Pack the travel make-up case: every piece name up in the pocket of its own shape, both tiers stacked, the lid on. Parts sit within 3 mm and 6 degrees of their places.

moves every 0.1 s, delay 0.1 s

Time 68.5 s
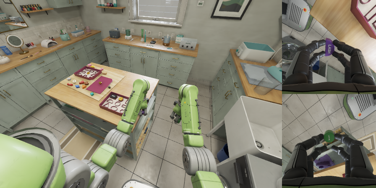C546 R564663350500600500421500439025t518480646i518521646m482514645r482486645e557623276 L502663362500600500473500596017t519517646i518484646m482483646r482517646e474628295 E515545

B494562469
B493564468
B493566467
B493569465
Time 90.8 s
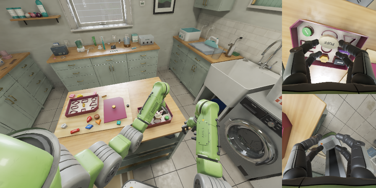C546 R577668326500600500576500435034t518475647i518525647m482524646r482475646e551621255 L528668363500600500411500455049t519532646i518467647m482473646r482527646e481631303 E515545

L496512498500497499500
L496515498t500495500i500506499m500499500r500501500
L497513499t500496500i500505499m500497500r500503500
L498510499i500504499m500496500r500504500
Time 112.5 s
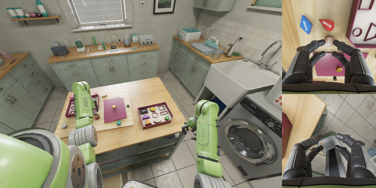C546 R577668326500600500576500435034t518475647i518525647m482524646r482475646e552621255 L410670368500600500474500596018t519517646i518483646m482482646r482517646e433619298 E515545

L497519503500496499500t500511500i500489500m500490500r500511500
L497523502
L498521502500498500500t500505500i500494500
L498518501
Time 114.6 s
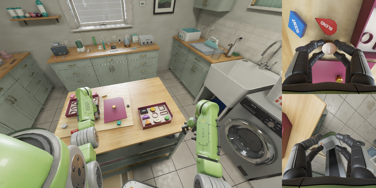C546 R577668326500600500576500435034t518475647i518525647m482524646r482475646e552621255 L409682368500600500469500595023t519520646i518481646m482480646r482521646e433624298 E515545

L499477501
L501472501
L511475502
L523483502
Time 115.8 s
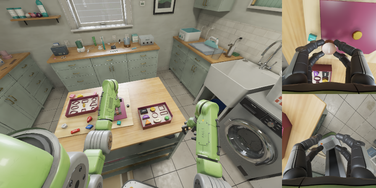C546 R577668326500600500576500435034t518475647i518525647m482524646r482475646e551621255 L457668370499600500472500596023t519519646i518480646m482480646r482520646e449622295 E515545

L572502502t500496499r500496499e534495506
L571502501500501499500
L572501501500502499500
L571500502
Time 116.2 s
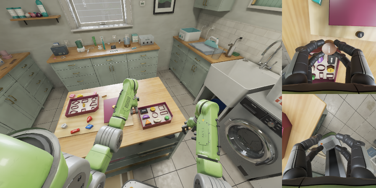C546 R577668326500600500576500435034t518475647i518525647m482524646r482475646e551621255 L487668371499600500473500596023t519520646i518481646m482481646r482521646e460621298 E515545

L570500502
L566500502501501499500
L555500501
L542500500
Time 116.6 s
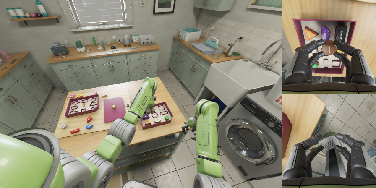C546 R577668326500600500576500435034t518475647i518525647m482524646r482475646e551621254 L515668372499600500475500597023t519520646i518481646m482481646r482521646e473618305 E515545

L526500500
L513500500
Li500504499m500504499r500496499
Lt500497499m500503499r500497499
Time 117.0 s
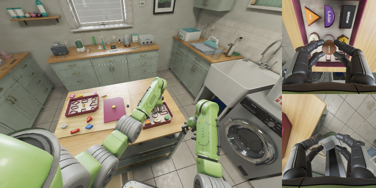C546 R577668326500600500576500435034t518475647i518525647m482524646r482475646e551621254 L526668372500600500475500597023t519520646i518481646m482481646r482521646e480615308 E515545

hold
L498500499
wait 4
L497500498
hold
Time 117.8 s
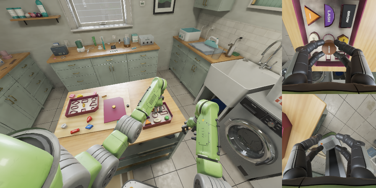C546 R577668326500600500576500435034t518475647i518525647m482524646r482475646e551621254 L526668372500600500475500597023t519520646i518480646m482480646r482521646e480615308 E515545

L497500498
hold
hold
hold
L498509498499502500500
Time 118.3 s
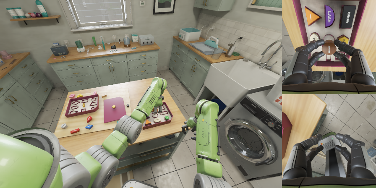C546 R577668326500600500576500435034t518475647i518525647m482524646r482475646e551621254 L526668372500600500475500597023t519520646i518480646m482480646r482521646e480615307 E515545

L498518498499504501500
L498524498
L499523499
L498520499
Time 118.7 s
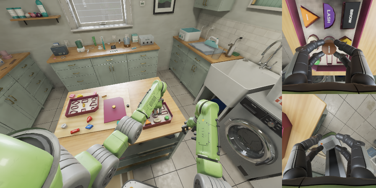C546 R577668326500600500576500435034t518475647i518525647m482524646r482475646e551621254 L526675372499600499478500598023t519520646i518480646m482480646r482521646e480617308 E515545

L498515498
L497510498
L498506498
L498504499
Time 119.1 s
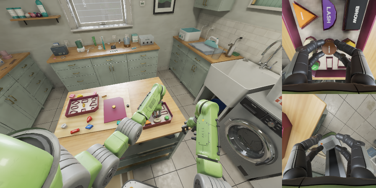C546 R577668326500600500576500435034t518475647i518525647m482524646r482475646e551621254 L526680372499600499478500598023t519520646i518480646m482480646r482521646e480620307 E515545

L498502499
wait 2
Lt500498500i500502500m500501500r500499500
Lt500501500i500501500m500501500r500500501
Li500499500m500499500r500501500
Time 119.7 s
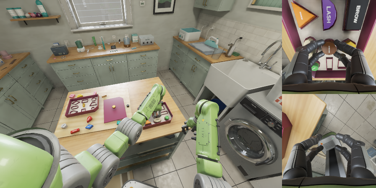C546 R577668326500600500576500435034t518475647i518525647m482524646r482475646e551621255 L526681372499600499478500598024t519520647i518480647m482480646r482521646e480620307 E515545

Lt500502500i500498500m500498500r500502500
Lt500502500i500497500m500497500r500503500
Lt500502500r500503500
Lr500504501
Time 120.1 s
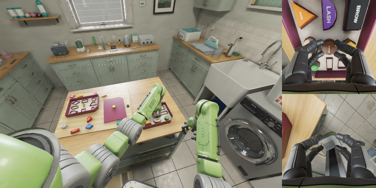C546 R577668326500600500576500435034t518475647i518525647m482524646r482475646e551621255 L526681372499600500478500598028t519522647i518478647m482478646r482522646e480620307 E515545

Lt500501500i500499500r500503500
L498497499t500501500i500499500m500499500r500501500
L498492499i500499500r500499500
L498484499
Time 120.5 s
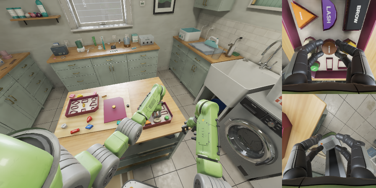C546 R577668326500600500576500435034t518475647i518525647m482524646r482475646e551621254 L526681372499600499478500598031t519524647i518477647m482477646r482525646e480620307 E515545

L497476499
L493474501500498500500
L487477504500495500500r500500501
L477485510500490500500
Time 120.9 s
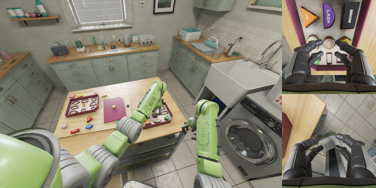C546 R577668326500600500576500435034t518475647i518525647m482524646r482475646e551621254 L525672372499600500477500597032t519524647i518476647m482476646r482524646e480617307 E515545

L467493516500484500500
L456499521500479500500
L447501525500475500500
L441501528500473500500
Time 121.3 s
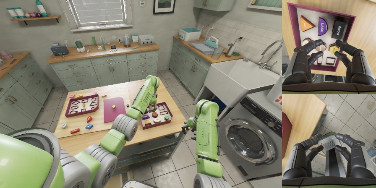C546 R577668326500600500576500435034t518475647i518525647m482524646r482475646e551621255 L513668378499600500458500591032t519524647i518476647m482476646r482524647e475616310 E515545

L440500529500472500500
L441500529500474500500
L444501528501476500500e488488517
L450501525501480500500
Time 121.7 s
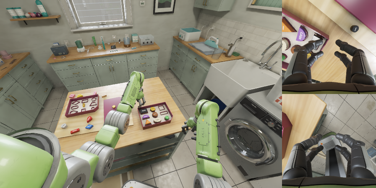C546 R577668326500600500576500435034t518475647i518525647m482524646r482475646e551621254 L490668390500600499427500568032t519524647i518476647m482476646r482524647e465615317 E515545

L460501519501485500500
L471503513500491500500
L483506508500496500500
L491507505
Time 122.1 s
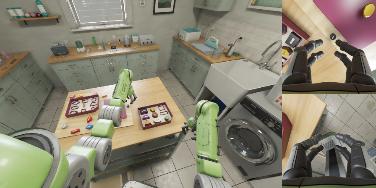C546 R577668326500600500576500435034t518475647i518525647m482524646r482475646e551621254 L473669398500600500413501550032t519524647i518476647m482476646r482524647e458612323 E515545

L496507502
hold
hold
hold
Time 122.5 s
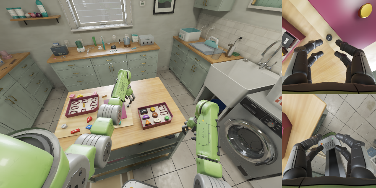C546 R577668326500600500576500435034t518475647i518525647m482524646r482475646e551621254 L471671399500600500413500549032t519524647i518476647m482476646r482524647e457612324 E515545

hold
hold
hold
L500502501
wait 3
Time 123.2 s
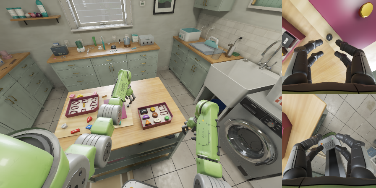C546 R577668326500600500576500435034t518475647i518525647m482524646r482475646e551621254 L471671399500600500413500549032t519524647i518476647m482476646r482524647e457612324 E515545

L499503500500502500500
L499505500500504500500
L500511500500506500500
L500517500500506500500
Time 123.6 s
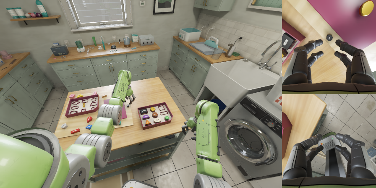C546 R577668326500600500576500435034t518475647i518525647m482524646r482475646e551621254 L472672399500600500415500552032t519524647i518476647m482476646r482524647e457612324 E515545

L500520500500505500500
L499519501
L499516501
L499513500
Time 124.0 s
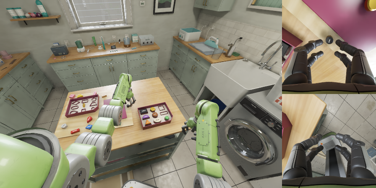C546 R577668326500600500576500435034t518475647i518525647m482524646r482475646e551621254 L472679399500600500418500557032t519524647i518476647m482476646r482524647e457614324 E515545

L499509500
L498505500
L499503500
hold
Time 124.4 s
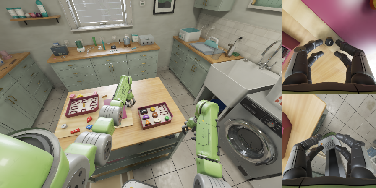C546 R577668326500600500576500435034t518475647i518525647m482524646r482475646e551621254 L472682399500600500418500557032t519524647i518476647m482476646r482524647e457615324 E515545

L499502501
hold
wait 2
Lt499494500i500506500m500504501r500494500
hold
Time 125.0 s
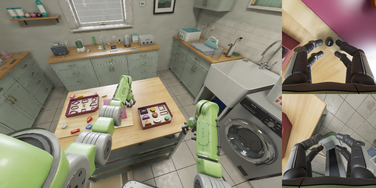C546 R577668326500600500576500435034t518475647i518525647m482524646r482475646e551621254 L472683399500600500418500557032t519524647i518476647m482476646r482524647e457615324 E515545

Lm500505500r500494500
L499501500t500495500i500505500m500506500r500495500
Lt500497499i500504499m500505499r500496499
Lt500495498i500508497m500507497r500493497
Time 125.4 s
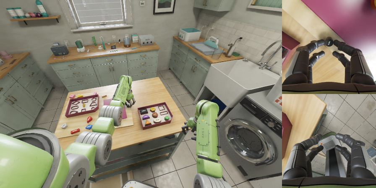C546 R577668326500600500576500435034t518475647i518525647m482524646r482475646e551621254 L472683399500600500418500557021t518518647i518481647m482481647r482518647e457615324 E515545

L499498500
L499492500t500494498i500508497m500505498r500494498
L498483500
L498474500m500502500r500498500
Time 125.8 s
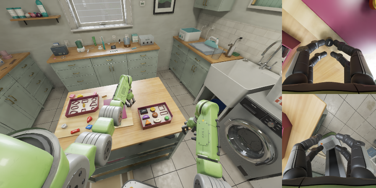C546 R577668326500600500576500435034t518475647i518525647m482524646r482475646e551621254 L472681399500600500418500557018t518517646i518483646m482488644r482511644e457615324 E515545

L493472500500497500500
L485475499500494500500
L472485497500488499500
L459493497500483499500
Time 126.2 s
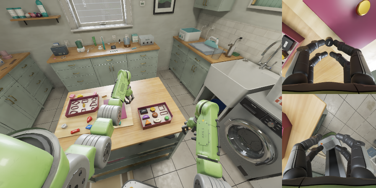C546 R577668326500600500576500435034t518475647i518525647m482524646r482475646e551621254 L469670399500600500416500554018t518517646i518483646m482490644r482509644e456613323 E515545

L446500496500477499500
L436501495500473498500
L431502495500471498500
L429502495500470498500
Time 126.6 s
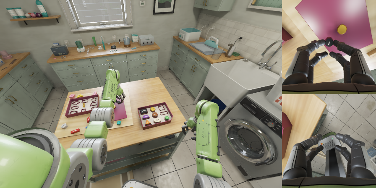C546 R577668326500600500576500435034t518475647i518525647m482524646r482475646e551621254 L449668397502600501403501526018t518517646i518483646m482490644r482509644e446615321 E515545

L429502495499471498500
L429502496499471498500
L430502497500472499500
L432503498500474499500
